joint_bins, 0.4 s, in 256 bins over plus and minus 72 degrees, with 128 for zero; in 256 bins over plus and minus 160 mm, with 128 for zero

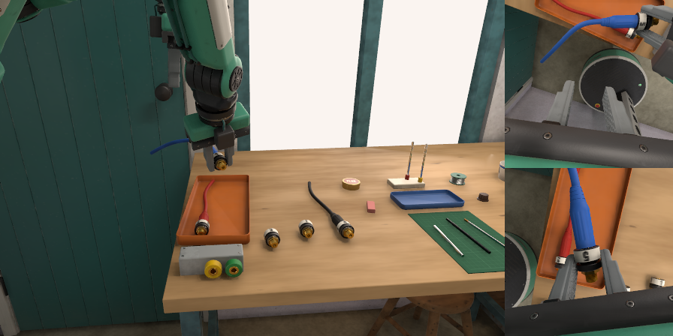R joints -17 147 -7 128 -28 14 129, 499 -338 962, 37 25 -89, 79 -59 16, 28. L joints 118 -19 -93 56 117 -102 30, 505 -230 1120, -1 13 -99, -72 -69 -8, 36. Torso joints 555. Camera -45 -733 1208, 80 47 -36, 50 -87 -1

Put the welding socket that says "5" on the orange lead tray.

121 127 129 126 98 137 189 0 128 128 128 128 128 128 128 83 128
